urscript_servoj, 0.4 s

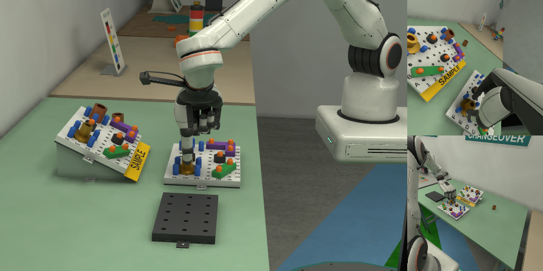R joints -42 44 75 -60 108 105, 566 301 66, -1 0 -100, -1 -100 0, 17, tips 22 40 177, 22 93 178, 10 64 93, -14 60 82, -31 59 74. Torso joints 470. Camera 595 1799 591, -4 -95 -31, -100 3 3
servoj([-0.7246, 0.7606, 1.3056, -1.0547, 1.8814, 1.8265])
rq_move(223)
set_thumb([0.022, 0.040, 0.177])
set_index([0.022, 0.093, 0.178])
set_middle([0.010, 0.064, 0.093])
set_ring([-0.014, 0.060, 0.082])
set_little([-0.031, 0.059, 0.074])
set_torso([0.470])

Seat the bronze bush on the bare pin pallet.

servoj([-0.6759, 0.6428, 1.3110, -1.1396, 1.9679, 1.6562])
rq_move(208)
set_thumb([0.021, 0.034, 0.177])
set_index([0.021, 0.099, 0.178])
set_middle([0.008, 0.062, 0.105])
set_ring([-0.014, 0.056, 0.091])
set_little([-0.030, 0.055, 0.084])
